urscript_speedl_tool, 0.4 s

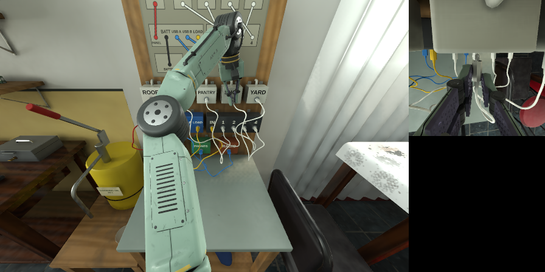R 122 182 575, 20 97 17, 98 -20 0, 13. Base. Head 0 33. Camera 579, 0 54 84, 100 0 0

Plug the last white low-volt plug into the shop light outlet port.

speedl(in_tool([0.020, -0.001, 0.007, 0.00, 0.02, 0.00]), a=5)
rq_move(255)
set_base([0.000, 0.000, 0.000])
set_head([0.00, 0.00])
